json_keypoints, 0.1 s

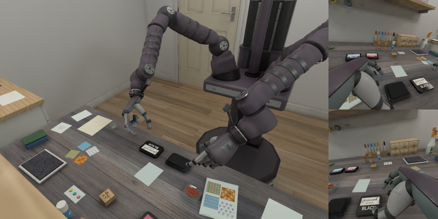R 724 -242 79, 20 65 -74, 96 -29 0, 32, tips 15 7 140, 15 74 140, 7 35 79, -9 33 69, -23 32 62. L 729 16 77, 0 -68 -73, -100 0 0, 58, tips 15 9 140, 15 -94 140, 7 -35 80, -9 -32 70, -22 -32 63. Camera 1206 244 612, -67 -50 -54, -58 82 -4
{"right": {"points": [700.2, -320.1, 167.4, 699.5, -234.8, 79.1, 749.5, -250.2, 79.3], "thumb": [15.3, 7.5, 139.9], "index": [15.2, 74.3, 139.7], "middle": [6.8, 35.3, 78.6], "ring": [-8.6, 32.5, 69.1], "little": [-22.5, 31.7, 61.8]}, "left": {"points": [728.5, 98.4, 164.7, 689.4, 16.3, 77.1, 767.7, 16.3, 77.1], "thumb": [15.3, 8.9, 139.9], "index": [15.4, -93.6, 140.3], "middle": [6.6, -35.3, 80.1], "ring": [-8.7, -32.4, 70.0], "little": [-22.1, -32.0, 62.7]}}

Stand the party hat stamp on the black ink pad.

{"right": {"points": [669.4, -347.9, 179.3, 690.8, -264.4, 91.5, 736.9, -293.7, 91.9], "thumb": [15.2, 6.7, 139.9], "index": [14.9, 76.0, 140.6], "middle": [6.8, 35.3, 80.4], "ring": [-9.1, 32.1, 70.4], "little": [-22.4, 31.8, 62.4]}, "left": {"points": [720.1, 119.6, 178.5, 680.8, 37.5, 91.0, 759.1, 37.4, 90.9], "thumb": [15.2, 8.9, 139.8], "index": [15.4, -94.1, 140.3], "middle": [6.6, -35.3, 79.8], "ring": [-8.7, -32.3, 70.1], "little": [-22.0, -32.0, 62.1]}}
